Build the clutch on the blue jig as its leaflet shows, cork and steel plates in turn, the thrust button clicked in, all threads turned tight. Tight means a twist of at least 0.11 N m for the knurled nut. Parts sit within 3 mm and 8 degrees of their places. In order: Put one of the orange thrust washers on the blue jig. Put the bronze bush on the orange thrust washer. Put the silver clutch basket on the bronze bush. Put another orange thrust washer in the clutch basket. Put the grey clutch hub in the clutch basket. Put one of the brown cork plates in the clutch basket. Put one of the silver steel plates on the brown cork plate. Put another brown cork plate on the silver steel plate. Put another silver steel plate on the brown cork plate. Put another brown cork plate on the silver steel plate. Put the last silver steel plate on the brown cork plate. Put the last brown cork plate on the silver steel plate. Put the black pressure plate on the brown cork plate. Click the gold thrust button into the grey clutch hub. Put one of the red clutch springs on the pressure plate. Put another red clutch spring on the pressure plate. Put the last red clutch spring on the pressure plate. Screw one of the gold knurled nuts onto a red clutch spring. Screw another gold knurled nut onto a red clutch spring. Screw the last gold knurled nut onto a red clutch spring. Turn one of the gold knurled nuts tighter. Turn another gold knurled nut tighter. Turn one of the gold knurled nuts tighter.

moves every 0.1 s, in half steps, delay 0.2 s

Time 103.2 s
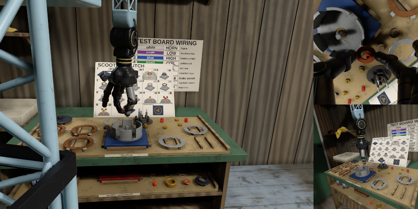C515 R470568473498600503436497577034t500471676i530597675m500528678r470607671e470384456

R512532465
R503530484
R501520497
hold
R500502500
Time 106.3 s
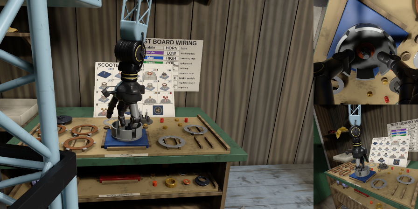C515 R475580459495600506446492584048t500464676i530609668m500535678r470616665e489395453

Rt500487500i500509493m500507500
Rt500486499m500508500r500505496
Rt500485500m500509501r500505496
Rt500485500m500511501r500505495
Rt500484500i500501499m500513501r500505495
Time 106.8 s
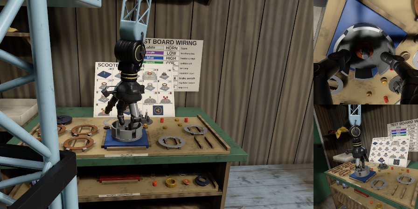C515 R475579459495600506446492584059t500457675i530624658m500540677r470619662e489395453

Rt500483500m500515501r500505496
Rt500482500m500516501r500503497
Rt500481500m500518501r500505496
Rt500480500m500519500r500502498
Rt500479500m500521500
Rt500478500m500522500
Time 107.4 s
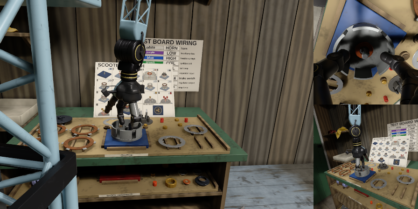C515 R475579459495600506446492584061t500456675i530625657m500540678r470624658e488394453

Rt500477500m500524500
Rt500476500m500525500
Rt500475500m500526500
Rt500474499m500528500
Rt500473499m500529500
Rt500472499m500531499
Rm500532499
Rt500471499m500534499
Rt500470498m500535498
Rt500469498m500537498
Rt500468498m500538498
Rt500467498m500540498
Rt500466497m500541497
Rm500543497
Rt500465497m500544496
Rm500546496
Rt500464496m500547495
Rt500463496m500548495
Rm500550494
Rt500462496m500551494
Rm500552494
Rm500553493
R503506495t500461495m500554492
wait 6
R503502495t500460496
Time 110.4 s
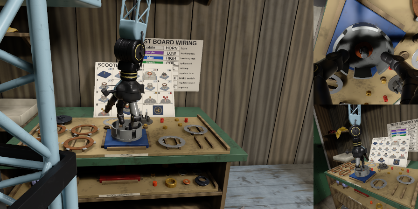C515 R474579460495600506446492584063t500455675i530625657m500541678r470625657e488394453

R503494495
R503482495
R506468504500496500500
R511458520498490501500m500531494
R514460550497472499500t500494499m500474505
R517472577497450497500t500523503m500460507
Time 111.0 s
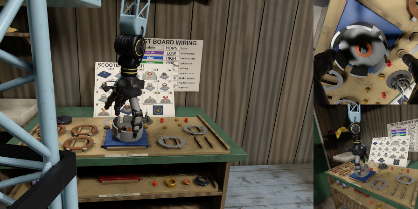C515 R475574460495600507444492583142t500424674i530625657m500589672r470625657e488390452

R518490593497434497500t500530504m500464505
R520502601497430497500t500525502m500480501
R523510602499428496500
R519512603501428496500t500507500
R518512601501428496500
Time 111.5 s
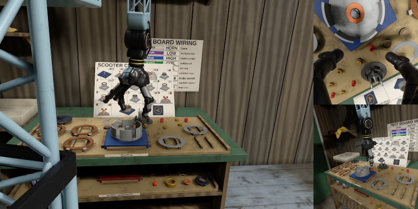C515 R480570481495600501412495547081t500445676i530625657m500550678r470625657e482387453

R520514599500430494500
R519514591503436495500
R515516577503446497500
R512516555501460497500
R507516535501476497500
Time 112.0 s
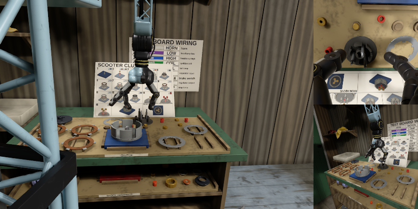C515 R485573505499600499401498487075t500450676i530625657m500548678r470625657e484398457

R504512518502488499500
R501508508
R501504502502498499500
hold
R499500503
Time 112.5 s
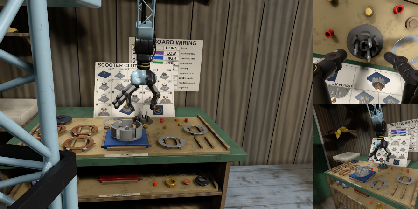C515 R487576512499600499405499470074t500450676i530625657m500548678r470625657e487405458

hold
hold
hold
hold
R499516498
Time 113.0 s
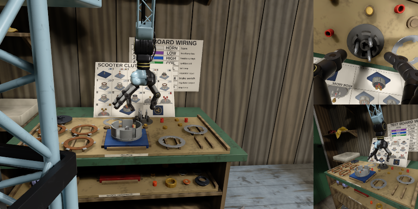C515 R487577512500600500405500470074t500450676i530625657m500548678r470625657e487405458

R499532498500502500500
R499546498
R501548502
R501544497
R502532499
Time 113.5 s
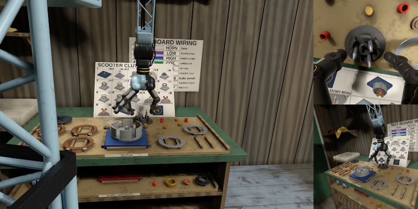C515 R487583512500600500404500471074t500450676i530625657m500548678r470625657e486409459

hold
R500504500
hold
hold
Rt500503500m500496500
Rt500505500m500495500
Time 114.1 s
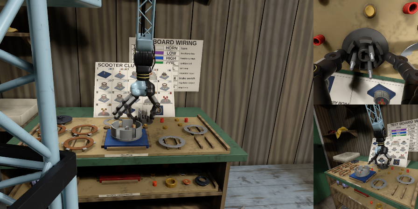C515 R487589512500600500404500471074t500450676i530625657m500548678r470625657e486416461

Rm500495500
Rt500505500m500495500
Rt500501500m500495500
Rt500499500m500495500
Rt500502500m500497500
Rt500507499i500496504m500491498r500496504
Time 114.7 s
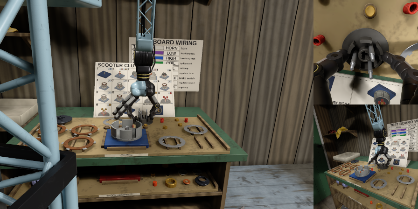C515 R487589512500600500404500471064t500453676i530625657m500541678r470625657e486415461

Rt500512498i500493506m500485496r500493506
Rt500514498i500493506m500482496r500493506
R500492500t500514498i500492506m500482496r500492506
R500480500i500492506r500492506
R499462496i500492506r500492506
R499442490i500492505r500492505
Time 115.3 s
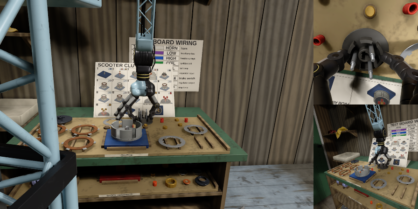C515 R487588512500600500404500471060t500456676i530616664m500539678r470616664e486415461

R495428472500516500500i500492505r500492505e481424487
R488428445500540500500i500492505r500492505e468416487
R480440420500562500500i500492505r500492505e458416486
R478460402498572501500
R478476394498576501500
